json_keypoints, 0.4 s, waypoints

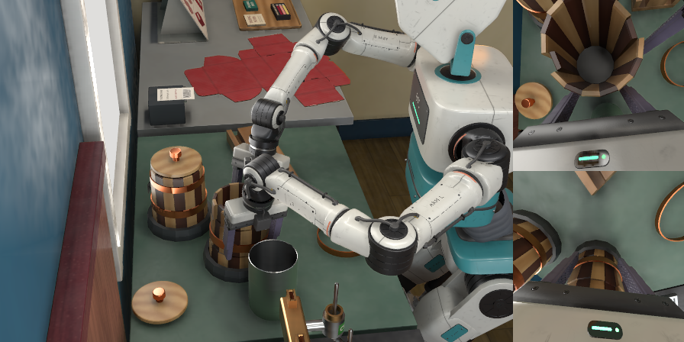R 523 98 84, 12 22 -97, -89 46 -1, 95. L 526 218 87, 11 -23 -97, -91 -41 -1, 95. Base. Camera 473 1402 1130, 3 -82 -57, -100 -4 0
{"right": {"points": [509.3, 72.1, 200.7, 574.7, 71.6, 84.6, 472.1, 124.6, 84.0]}, "left": {"points": [513.3, 245.7, 203.0, 473.9, 194.7, 86.5, 578.9, 242.1, 87.2]}, "base": [0.0, 0.0, 0.000]}

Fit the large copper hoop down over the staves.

{"right": {"points": [508.9, 70.8, 199.9, 578.6, 71.1, 83.8, 466.2, 126.7, 84.1]}, "left": {"points": [512.5, 248.8, 199.9, 468.1, 195.1, 83.9, 582.6, 245.6, 84.2]}, "base": [0.0, 0.1, 0.000]}
